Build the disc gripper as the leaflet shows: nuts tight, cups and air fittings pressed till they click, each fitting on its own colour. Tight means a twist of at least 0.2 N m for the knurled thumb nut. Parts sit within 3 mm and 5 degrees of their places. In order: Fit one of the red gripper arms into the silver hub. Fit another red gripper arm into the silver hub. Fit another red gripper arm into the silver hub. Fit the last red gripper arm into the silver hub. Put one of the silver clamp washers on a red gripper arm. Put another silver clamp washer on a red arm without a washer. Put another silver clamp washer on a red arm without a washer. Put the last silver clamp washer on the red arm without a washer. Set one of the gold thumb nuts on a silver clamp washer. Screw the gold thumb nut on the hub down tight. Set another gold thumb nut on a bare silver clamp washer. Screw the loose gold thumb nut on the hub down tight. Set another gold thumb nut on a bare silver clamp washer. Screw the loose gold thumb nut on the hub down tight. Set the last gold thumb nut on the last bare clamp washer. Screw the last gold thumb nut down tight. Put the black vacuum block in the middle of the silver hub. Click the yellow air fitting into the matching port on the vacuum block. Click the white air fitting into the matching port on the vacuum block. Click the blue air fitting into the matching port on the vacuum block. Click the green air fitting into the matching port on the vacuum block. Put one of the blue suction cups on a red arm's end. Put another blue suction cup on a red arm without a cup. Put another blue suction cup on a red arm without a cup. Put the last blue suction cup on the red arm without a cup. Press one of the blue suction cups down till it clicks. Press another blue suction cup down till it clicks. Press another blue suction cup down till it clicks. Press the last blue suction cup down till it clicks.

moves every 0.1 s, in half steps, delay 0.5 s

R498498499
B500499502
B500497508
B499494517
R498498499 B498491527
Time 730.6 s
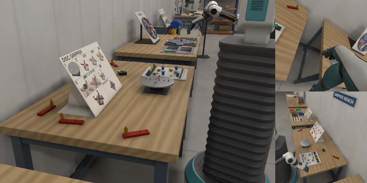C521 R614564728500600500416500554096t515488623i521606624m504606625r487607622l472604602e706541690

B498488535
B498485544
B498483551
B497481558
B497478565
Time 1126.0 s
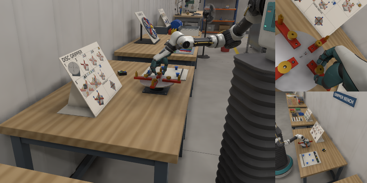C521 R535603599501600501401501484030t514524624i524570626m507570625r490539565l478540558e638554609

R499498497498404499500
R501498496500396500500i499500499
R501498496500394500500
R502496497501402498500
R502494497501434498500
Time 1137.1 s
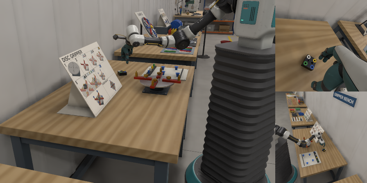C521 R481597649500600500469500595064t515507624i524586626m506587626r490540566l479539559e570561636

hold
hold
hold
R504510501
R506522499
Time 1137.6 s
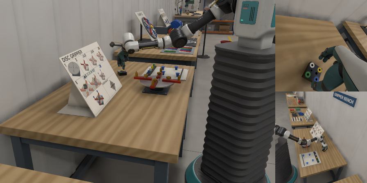C521 R475612658500600500466500594064t515507624i524586626m506587626r490540566l479539559e566557632

R506526499
R504520501
R504514501
R506508499
R504502498
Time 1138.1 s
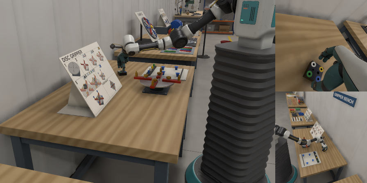C521 R475614658500600500466500594064t515507624i524586626m506587626r490540566l479539559e566558631

hold
hold
hold
hold
hold
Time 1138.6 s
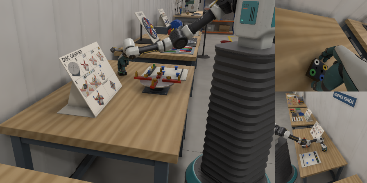C521 R475619658500600500466500594064t515507624i524586626m506587626r490540566l479539559e565558629

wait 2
R504494501t500505500i500496500m500495500
hold
Rt500505500i500495500m500495500
Rt500505500i500495500m500495500
Ri500495500m500495500
Rt500504500i500495500m500494500
Rt500499500i500499500m500499500
Rt500505500i499498500m500497499r500500499
R504492498t501512499i499496499m500495498r500500497l500500498
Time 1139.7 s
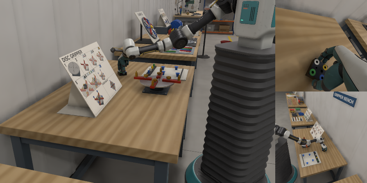C521 R475619658500600500466500594055t515511624i524582626m506582626r490540566l479539559e565558629

R504488498t501516498i499493499m500493498
R504480501r500500497l501500497
R504474501t501515498i500492499m500492498r500500497
R504470501r500500497l501501498
R503470499r500500497l500500498
R503478499r500500497l500500498
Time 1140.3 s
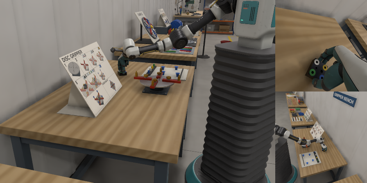C521 R476619658500600500466500594048t515514625i523578625m506577625r490540564l479540558e565558629

hold
Rt500515498r500501497l500501498
hold
hold
R501464496498494499500r500501499l500501499
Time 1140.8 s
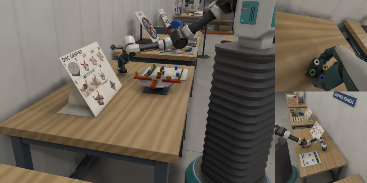C521 R476614658499600500466500594047t515515624i524577625m506577625r490540560l479540554e566559632

R497434491496488499500
R491412477491468499500
R493414460487450498500t501515498r500502499l500500499
R497420443488436497500
R504432436489434495500
R513446430493434493500
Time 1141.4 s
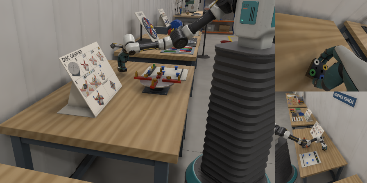C521 R475611658500600499463501593047t515515624i524577625m506577625r490541557l478541552e567558633

R520454427494434494500
R528464425497432493500
R534470424499432494500
R542478422499432494500
R548482421501434496500
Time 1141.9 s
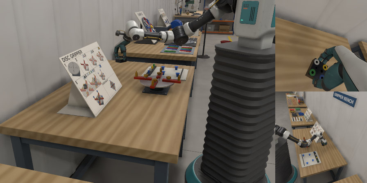C521 R475593646505599491427510567047t515515624i524577625m506577625r490543556l478542551e570555646

R551488423501434496500
R556494424499432497500
R560500425499432497500
R564502425498432499500
R569506426498432499500
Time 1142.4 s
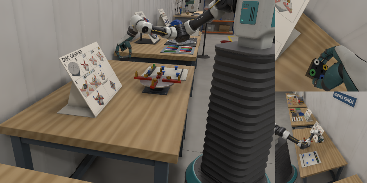C521 R483586628514599497403514517047t515515624i524577625m506577625r490543556l478542551e574553654

R572508428496432499500
R577510428494434501500
R577512431493434503500
R584514431489434505500
R586514432487436506500
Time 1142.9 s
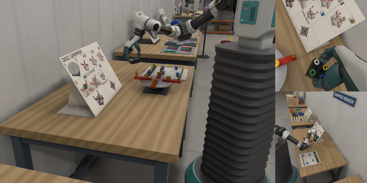C521 R497586610515599506409516462047t515515624i524577625m506577625r490543556l478542551e578552660

R587516435486438507500t502515498r499500500
R582522439483442508500
R557538458487460506500
R527548477
R506536492497496501500
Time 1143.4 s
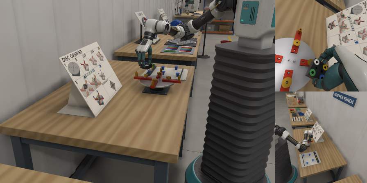C521 R516590594508599508443511418047t515515624i524577625m506577625r490543556l478542551e582552664

hold
R501498498
hold
hold
hold
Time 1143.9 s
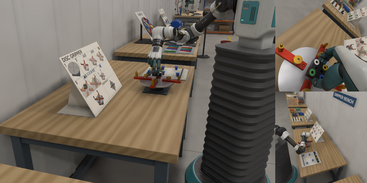C521 R530598584502600500474501403047t515515625i524577625m506577625r490543556l478542551e590558663

hold
R498498496
hold
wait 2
R499502497503498499500
R501506496
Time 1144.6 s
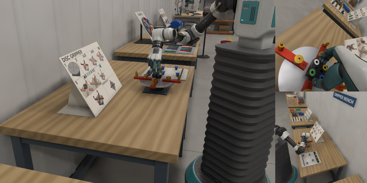C521 R530599584502600500474500403047t515515625i524577625m506577625r490543556l478542551e591560663

R501508496
R501506498
R501508498
R501510498
R501512498
R501512498t500516497m500493499
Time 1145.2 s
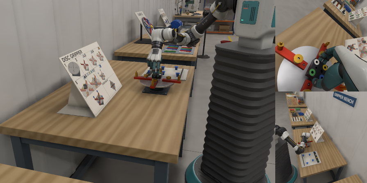C521 R530600584502600501475501403047t515515625i524577625m506577625r490543556l478542551e591562660

R501508498
R501504498
R501500498
hold
hold
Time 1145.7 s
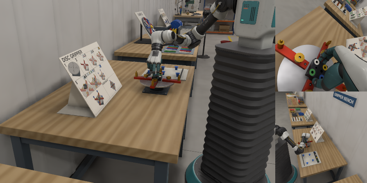C521 R530603584502600501475501403047t516515625i524577625m506577625r490543556l478542551e592564658

Rt500508499i500496499m500496499
Rt501500500i500500501m500499500
R501490498t500498500i500502500m500502500
R501478498t500496500i500505500m500505500
R501462498t500492500i500509500m500510500r500499502l500499501
R501452498t500494500m500508500r501497503l501498505
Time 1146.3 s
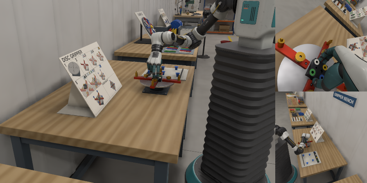C521 R530605584502600501475501403047t515515624i524577625m506577626r490543556l478542551e593565658

R502464497t500497500i500504500m500504500r500498506l501499504
Rr500499504l501498504
Rl501499504
Ri499500500r500500502l500500504
Rr500500502
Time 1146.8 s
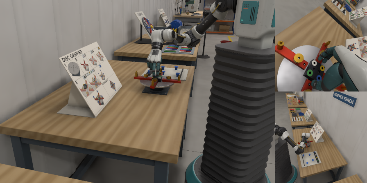C521 R530600584502600501475501403061t516508624i524585626m506585626r490542557l478541551e591563660

Ri499501500m500499499
Rt499496501i498506501m499488496
Rt499489500i495513500m498466479r500500501
Rt500484499i494515498m499461462r500500502
Rt501486498i494512497m501473460r500500502
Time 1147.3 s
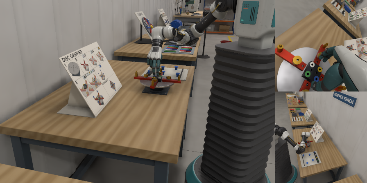C521 R530597584502600501475501403065t515507624i524587626m506587626r490540563l478539558e589560662

hold
Rm501497490r500500501
Rt500499500m501499494
Rm500500495
hold
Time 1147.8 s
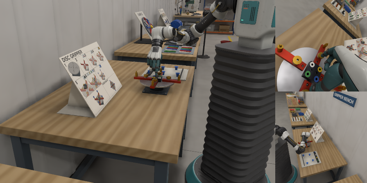C521 R530597584502600501475501403066t515493624i518601625m505548595r490540565l478540559e589560662

Rm500501499
hold
hold
hold
hold
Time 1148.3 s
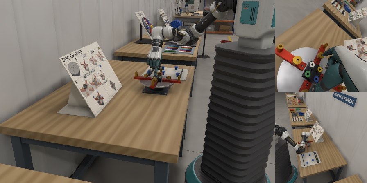C521 R530597584502600501475501403071t515488623i515606623m506543575r490540566l478540559e589560662

R501470498t500505501i500490502
R501448498t500511501i500482502
R499454497t500513501i500483501
Rt500512500i500488500
Rt500512500i500488500
R501498498t500512500i500487500
Rt500512500i500488500
Rt500511500i500488500
Rt500509500i500495500 B500501498
